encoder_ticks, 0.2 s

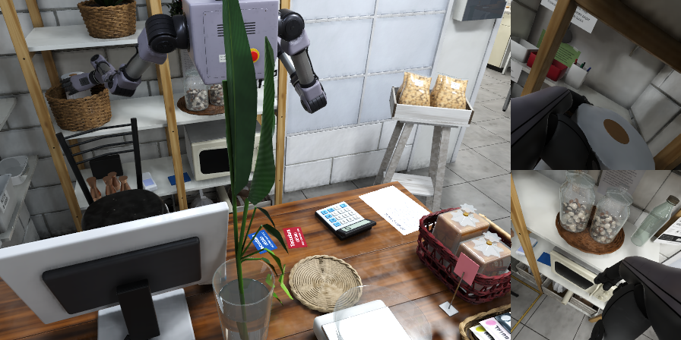R joints -1 24 137 -147 108 -153, 320 -169 205, -28 19 -94, 96 2 -28, 96, tips 15 -12 123, 26 105 124, 5 106 125, -16 106 122, -40 102 103. L joints 37 29 56 141 54 -37, 677 631 212, 83 39 -39, 42 -91 -1, 95, tips 15 14 122, 25 -96 125, 5 -96 125, -15 -93 121, -37 -90 109. Torso joints 669. Base. Camera -1296 310 838, 81 -25 -54, -30 -96 -1
2036,2322,3610,379,3281,313,96,15,-12,123,26,105,124,5,106,125,-16,106,122,-40,102,103,2468,2377,2689,3650,2663,1625,95,15,14,122,25,-96,125,5,-96,125,-15,-93,121,-37,-90,109,669,0,0,2048

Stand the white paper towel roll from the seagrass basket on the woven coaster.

2035,2323,3611,379,3281,313,96,15,-12,123,26,105,124,5,106,125,-16,106,122,-40,102,103,2454,2379,2707,3646,2662,1645,76,15,3,125,24,-87,125,5,-90,125,-14,-86,121,-36,-86,110,669,0,0,2048
